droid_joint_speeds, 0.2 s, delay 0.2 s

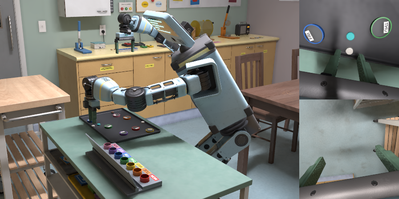R joints 156 49 -97 82 -70 111 -95, 524 -342 335, 1 0 -100, 76 65 1, 110. L joints 108 25 -70 68 72 -97 75, 636 195 43, 1 0 -100, -57 82 0, 36. Torso joints 336. Base. Camera 223 1935 702, 6 -95 -29, -100 -6 0

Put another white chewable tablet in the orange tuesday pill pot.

[0.00, 0.00, 0.00, 0.00, 0.00, 0.00, 0.00, 0.00, -0.11, 0.00, -0.02, -0.01, -0.06, 0.10, -0.01, 0.67, 0.000, 0.000, 0.000, 0.00]
